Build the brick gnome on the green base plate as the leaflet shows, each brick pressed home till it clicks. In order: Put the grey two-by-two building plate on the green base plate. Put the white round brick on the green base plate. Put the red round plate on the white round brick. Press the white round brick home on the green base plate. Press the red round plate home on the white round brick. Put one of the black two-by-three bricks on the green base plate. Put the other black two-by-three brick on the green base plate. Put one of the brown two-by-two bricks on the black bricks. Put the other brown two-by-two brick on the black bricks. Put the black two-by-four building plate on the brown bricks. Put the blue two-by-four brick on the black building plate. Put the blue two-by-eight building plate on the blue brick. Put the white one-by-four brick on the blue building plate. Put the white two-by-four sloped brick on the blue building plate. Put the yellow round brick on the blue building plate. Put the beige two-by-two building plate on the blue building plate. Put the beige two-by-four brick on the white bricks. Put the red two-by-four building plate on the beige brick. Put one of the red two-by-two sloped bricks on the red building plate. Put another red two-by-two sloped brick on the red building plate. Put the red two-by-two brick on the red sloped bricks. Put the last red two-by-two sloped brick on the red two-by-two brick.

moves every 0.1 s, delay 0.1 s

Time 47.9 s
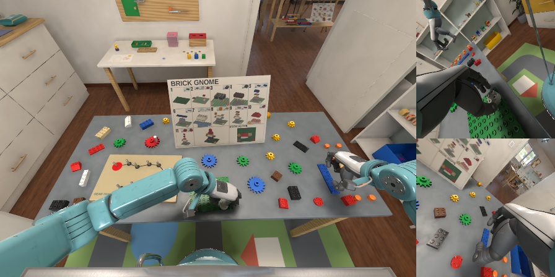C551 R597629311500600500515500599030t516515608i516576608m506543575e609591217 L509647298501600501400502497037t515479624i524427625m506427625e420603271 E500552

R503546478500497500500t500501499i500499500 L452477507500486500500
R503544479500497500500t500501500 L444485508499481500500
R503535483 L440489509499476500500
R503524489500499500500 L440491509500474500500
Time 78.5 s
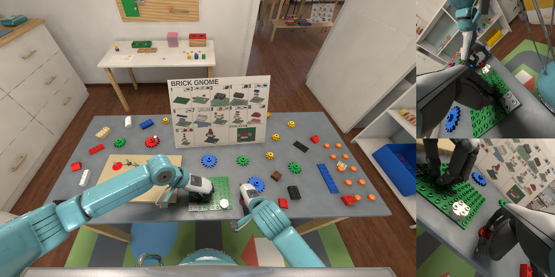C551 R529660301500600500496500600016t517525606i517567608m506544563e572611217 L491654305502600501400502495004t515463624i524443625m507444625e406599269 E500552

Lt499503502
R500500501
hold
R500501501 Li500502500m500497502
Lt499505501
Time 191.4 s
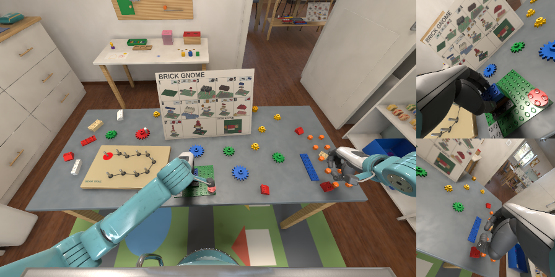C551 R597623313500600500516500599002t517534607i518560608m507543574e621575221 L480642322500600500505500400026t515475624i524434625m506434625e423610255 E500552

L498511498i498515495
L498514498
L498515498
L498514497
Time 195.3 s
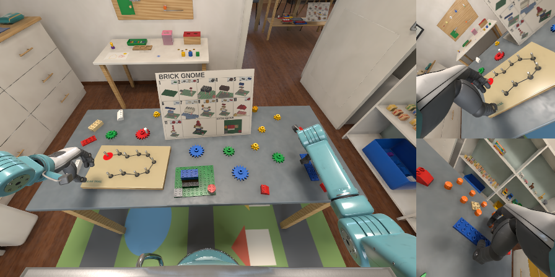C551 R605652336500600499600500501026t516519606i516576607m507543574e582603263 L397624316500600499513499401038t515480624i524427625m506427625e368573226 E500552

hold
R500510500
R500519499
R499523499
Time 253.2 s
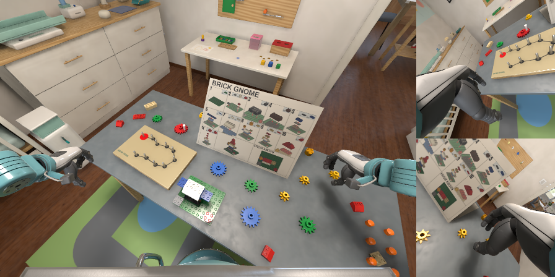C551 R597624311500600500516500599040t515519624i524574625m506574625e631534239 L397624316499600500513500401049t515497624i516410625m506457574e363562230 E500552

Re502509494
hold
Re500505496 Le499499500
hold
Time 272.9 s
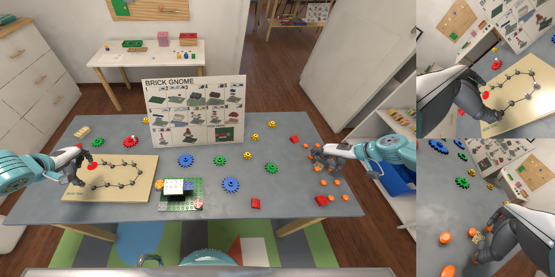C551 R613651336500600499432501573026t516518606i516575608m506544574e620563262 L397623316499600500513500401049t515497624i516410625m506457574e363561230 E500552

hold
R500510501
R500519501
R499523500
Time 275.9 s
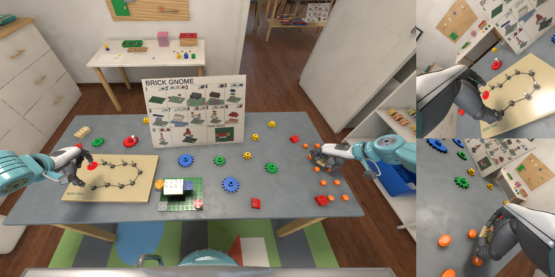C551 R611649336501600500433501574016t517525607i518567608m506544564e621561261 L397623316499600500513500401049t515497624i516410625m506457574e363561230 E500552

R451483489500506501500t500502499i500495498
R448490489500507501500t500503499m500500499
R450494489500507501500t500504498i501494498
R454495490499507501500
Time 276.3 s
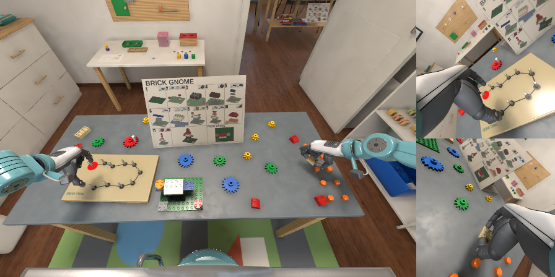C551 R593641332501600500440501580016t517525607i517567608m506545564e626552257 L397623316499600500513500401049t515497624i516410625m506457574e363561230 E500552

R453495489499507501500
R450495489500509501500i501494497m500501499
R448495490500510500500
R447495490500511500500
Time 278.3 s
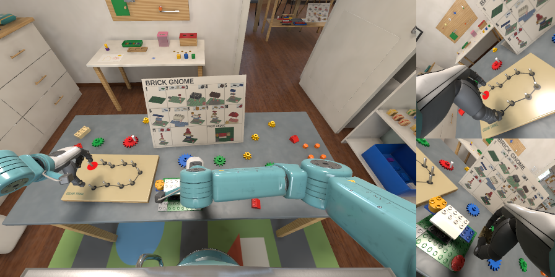C551 R483632310500600499498501600016t518525607i517567608m506545563e558589288 L397623316499600500513500401049t515497624i516410625m506457574e363561230 E500552

R497516499
R500508500t498502498i501495498
Rt498501499i500497499m500499501
R500500500m500499502
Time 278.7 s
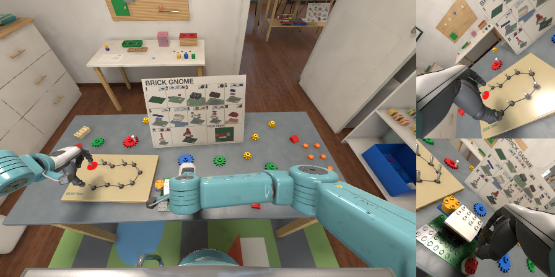C551 R479637309500600499498501600016t517525607i517567608m506545563e554591286 L397623316499600500513500401049t515497624i516410625m506457574e363561230 E500552

Rm500499503
R498501500501502500500i501497499
R493501499501504500500
R492501499
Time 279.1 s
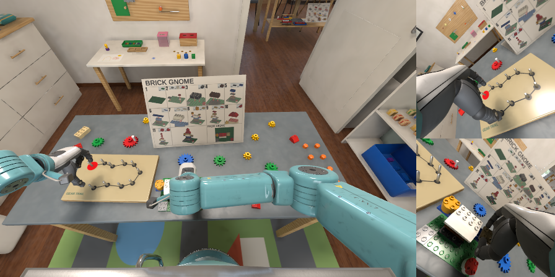C551 R479638309500600500499500600016t516525607i517567608m506544565e553591286 L397623316499600500513500401049t515497624i516410625m506457574e363561230 E500552

R496501499500502500500
R499500500
hold
hold
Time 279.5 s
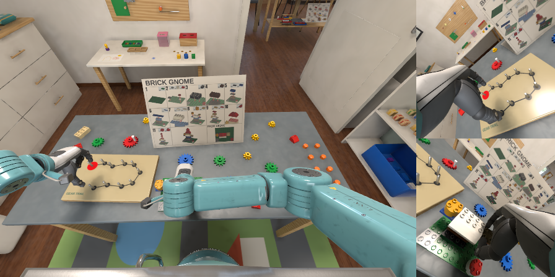C551 R477638309500600500502500600016t516525607i518567608m506544566e550592285 L397623316499600500513500401049t515497624i516410625m506457574e363561230 E500552

R500501500
R500502500
R500503501
R500503501
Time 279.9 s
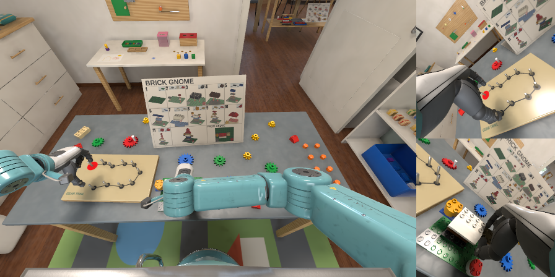C551 R477638309500600500502500600016t516525607i518567608m506544566e550592285 L397623316499600500513500401049t515497624i516410625m506457574e363561230 E500552

R500503500
R500503500
hold
R501502501t501501499i500496499m500500501
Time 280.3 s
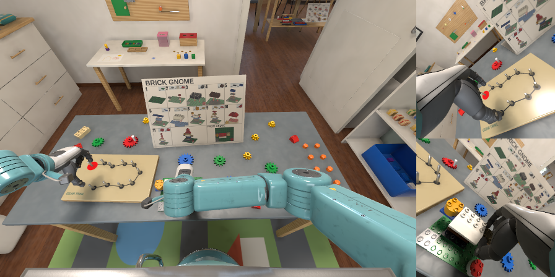C551 R477639309500600501502499600016t516525607i518567608m506544566e550592285 L397623316499600500513500401049t515497624i516410625m506457574e363561230 E500552

Rt501502499m501500500
R501503501t501503499i500495498m500500499
Rm500501498
R500502500t501504498i501494497m500501498
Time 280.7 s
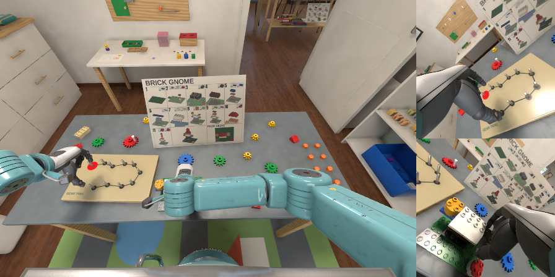C551 R477639310500600501502500600016t516525607i517567608m507544566e551592285 L397623316499600500513500401049t515497624i516410625m506457574e363561230 E500552

Rm500501498
Ri501494498
hold
R500500500
R500499500
R501498500
hold
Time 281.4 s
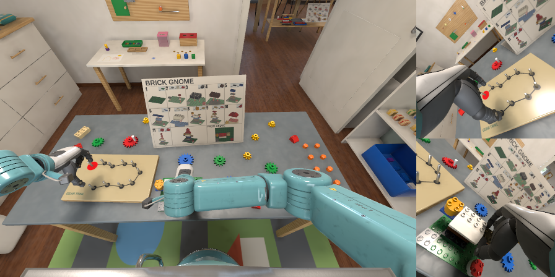C551 R477639309500600500502500600016t517525607i517567608m507545563e551592285 L397623316499600500513500401049t515497624i516410625m506457574e363561230 E500552

R501500500t500502499i501495498
R500503500t499501499i500497499m500499501
R500503500m500499502
R501502501
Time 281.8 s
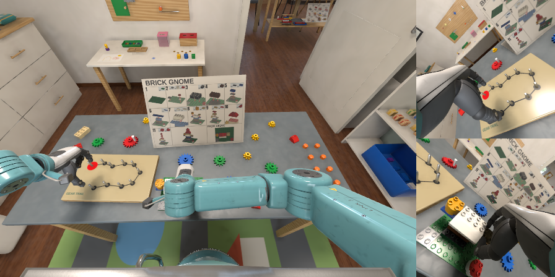C551 R477639309500600501502499600016t517525607i517567608m507545563e551592285 L397623316499600500513500401049t515497624i516410625m506457574e363561230 E500552

Ri501496498
Rt500502499i501495498
R501502500t500503499m500500499
Rt500504499i501494498
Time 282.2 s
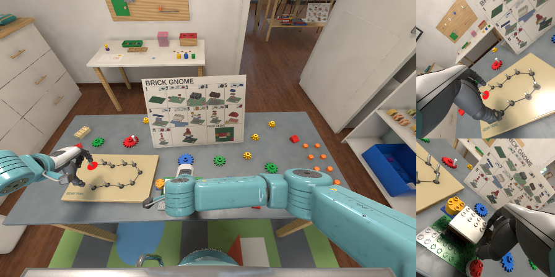C551 R477639310500600501502499600016t517525606i517567607m507544565e551592285 L397623316499600500513500401049t515497624i516410625m506457574e363561230 E500552

Rm500501498
hold
Rt500504498
R500501500
R500499500
R500498500
R501498500t500503499
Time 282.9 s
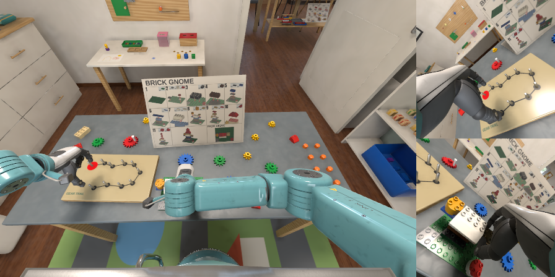C551 R478639310500600500502500600016t517525607i518567608m507545563e551592285 L397623316499600500513500401049t515497624i516410625m506457574e363561230 E500552

R501500499500501500500t499501499i500496499
R501503500m500499502
hold
R501502501m500499503
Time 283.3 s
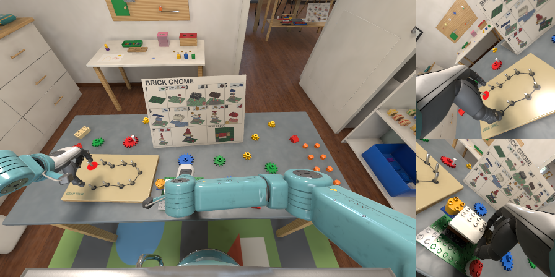C551 R478639310500600501503499600016t517525607i517567608m507545563e551593285 L397623316499600500513500401049t515497624i516410625m506457574e363561230 E500552

Rt500502499i501496498m500500501
Ri501495498
Rt500503499m500500498
Rt500504499i501494498
Rt500504498m500500498
Rm500501499
hold
R500501500
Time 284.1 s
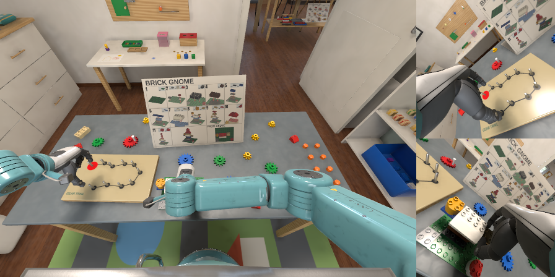C551 R478639310500600500503500600016t517525607i518567608m507545563e551593285 L397623316499600500513500401049t515497624i516410625m506457574e363561230 E500552

R500499500
hold
R501498499500499500500t499502499i500495498
R501500499t499501499i500497499
R501502500m500499502
R501503500m500499503
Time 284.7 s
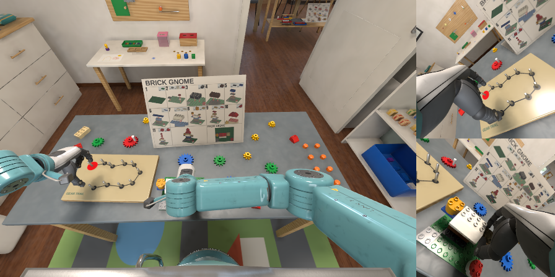C551 R478639309500600500502500600016t517525607i517567608m507545563e552593285 L397623316499600500513500401049t515497624i516410625m506457574e363561230 E500552

R501503501
Ri501496498
R501502501t500502499
Rt500503499i501495498m500500499
Ri501494498m500501498
Rt500504499m500501497
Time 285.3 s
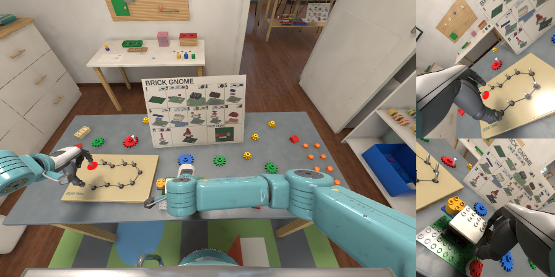C551 R478640310500600500502500600016t517525607i518567607m506544565e552593285 L397623316499600500513500401049t515497624i516410625m506457574e363561230 E500552

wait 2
R500500500
R500499500500500500500
R501499499
Rt499501499i500496499
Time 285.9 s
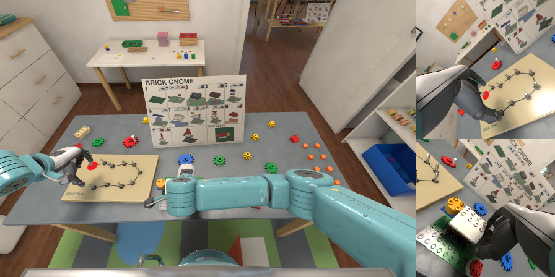C551 R478639310500600500502500600016t517525607i518567608m507545563e552593285 L397623316499600500513500401049t515497624i516410625m506457574e363561230 E500552

R501501499i500497499m500499502
R500503500
R501503501m500499503
hold
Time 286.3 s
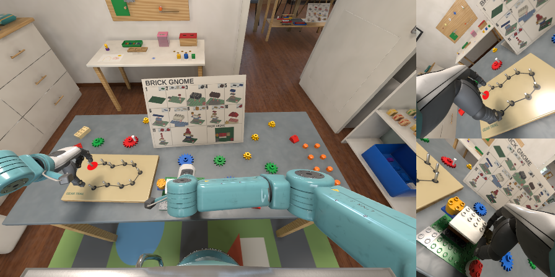C551 R479639309500600500502500600016t517524607i517567608m507544564e552593285 L397623316499600500513500401049t515497624i516410625m506457574e363561230 E500552

Rt500502499i501496498m500500501
Rt500503499i501495498m500501498
hold
Rt500504499i501494498m500501498
Rt500504498
Rm500500499
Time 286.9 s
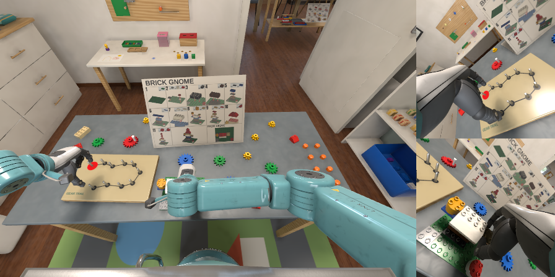C551 R479640310499600500502500600016t517525607i518567608m506545564e552593285 L397623316499600500513500401049t515497624i516410625m506457574e363561230 E500552

Rt500503499i501495498
R500501500t500501500i500498500
R500500500t500499500i500501500m500500501
Rt500498500
R500500500t500497500i500502500
Rt500497500i500503500
R500498499t499495500i499506500m500500501
R500494500m500499505
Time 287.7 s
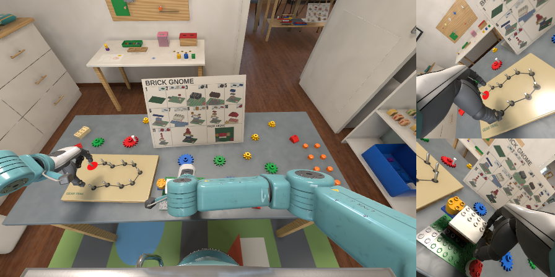C551 R479639309500600500502500600020t517522607i518569608m506545564e552593284 L397623316499600500513500401049t515497624i516410625m506457574e363561230 E500552

R500490500t500504500i500496500m500498510
R502493500i500495500
R505498501i500495500
R506501501t501503500i501495500
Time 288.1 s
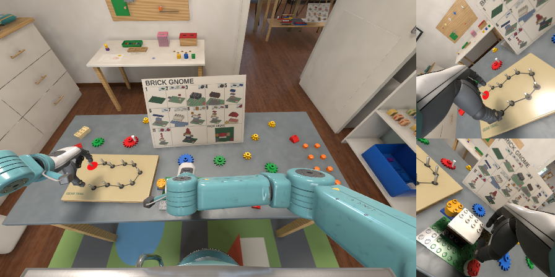C551 R479637309500600500502500600019t517522607i517569608m506543573e552592285 L397623316499600500513500401049t515497624i516410625m506457574e363561230 E500552

R505501501t500502500i500495500
R503501500t500502500i500495500e504497503
Rt500503500i500495500e502497503
Rt501504500i501495500
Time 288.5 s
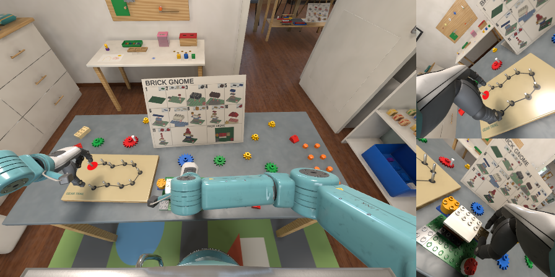C551 R481637309500600500502500600012t517526607i518564608m507543574e555592285 L397623316499600500513500401049t515497624i516410625m506457574e363561230 E500552

Rt501504500i501495500
Rt500504500i500501500
Rt500504500
Rt500504500
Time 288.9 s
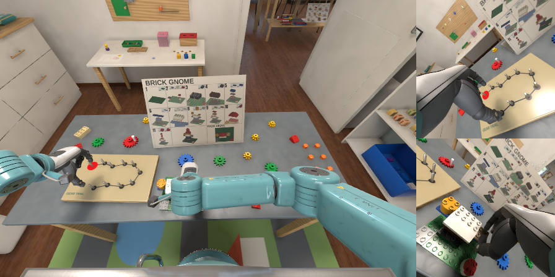C551 R481637310500600500502500600006t518531607i519559608m507543574e555592286 L397623316499600500513500401049t515497624i516410625m506457574e363561230 E500552

R500502500t500504499
R501504500t500504500
R501507500t500499499i500499499
R501508500t500500499i500497498m500500498
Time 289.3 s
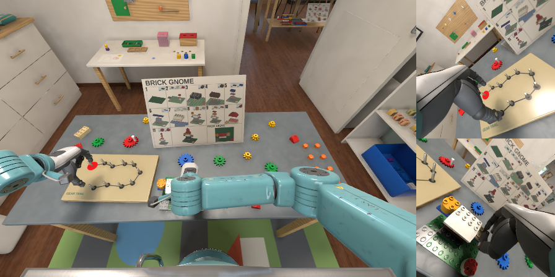C551 R481637309500600500502500600002t518535606i518562608m507543574e555592286 L397623316499600500513500401049t515497624i516410625m506457574e363561230 E500552

R501509500t500500499i500496498m500500497
R502509500m500500497
R502509500m500500497
R502510499m500500497
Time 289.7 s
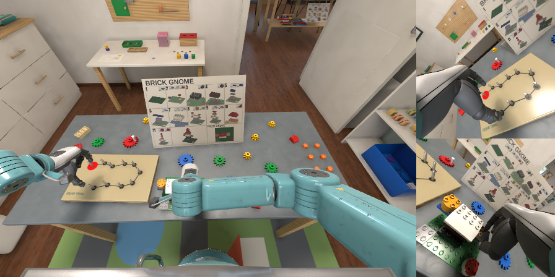C551 R481639310499600501502499600001t517536603i518560607m507543572e555592285 L397623316499600500513500401049t515497624i516410625m506457574e363561230 E500552

R502510499m500500497
R502511499
Rt501499503m500500497
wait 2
Rm500501498 Lm500500501
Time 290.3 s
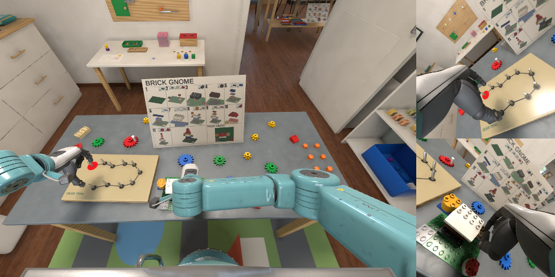C551 R481639310499600501502499600000t517537601i518561607m507543566e555593285 L397623316499600500513500401049t515497624i516410625m506457574e363561230 E500552

Lt500503501i501496501m500499510
Lt500508500i504490500m499488532
Lt500512499i506490500m499466546
Lt500512498i506490498m501446537
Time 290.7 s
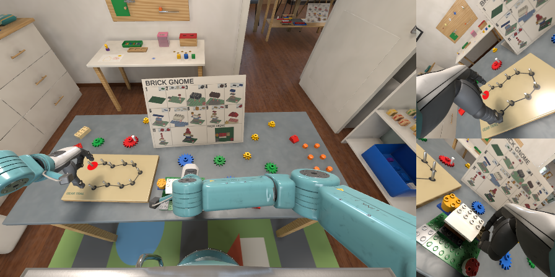C551 R481639310499600501502499600000t517537601i518561606m507544564e555593285 L397623316499600500513500401060t515502625i518402626m505452598e363561230 E500552

Li504494499m501451518
Lm501470503
Li501499500m500487500
hold
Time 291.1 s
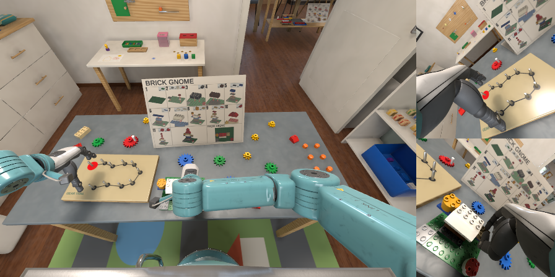C551 R481639310499600501502499600000t517537601i518561606m507544564e555593285 L397623316499600500513500401096t515513623i523394624m506397626e363561230 E500552

R500500501500500500500 Lm500498500
R500499501
R500497500
R501489499t500501502i500498500
